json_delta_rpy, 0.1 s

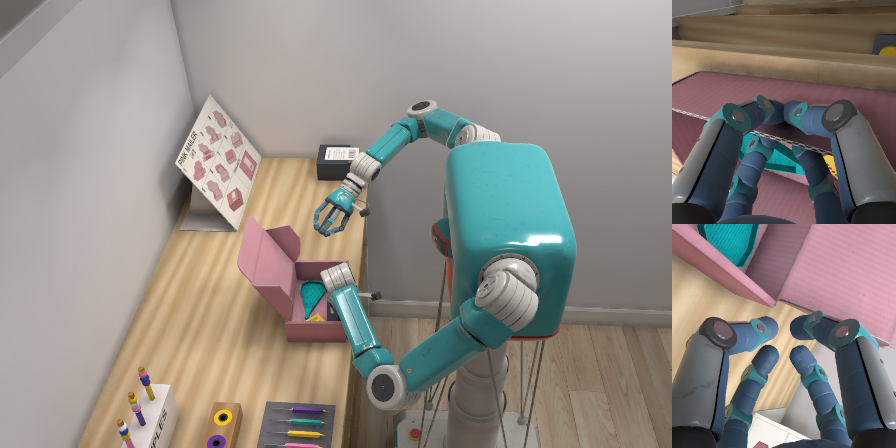R 451 -209 1006, 57 57 -60, 80 -20 57, 17, tips 0 -15 123, 15 0 124, 0 15 123, -14 0 123. L 380 -19 910, -3 -48 -88, -63 69 -36, 3, tips 0 7 122, 7 0 122, 0 -9 123, -6 0 122. Base. Camera 268 1186 2196, 8 -76 -64, -100 -6 -5

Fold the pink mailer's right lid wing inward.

{"left": {"position": {"x": -1.2, "y": 6.5, "z": 2.0}, "rotation": {"roll": -0.1, "pitch": -0.4, "yaw": -0.9}, "grip": 0.00}}
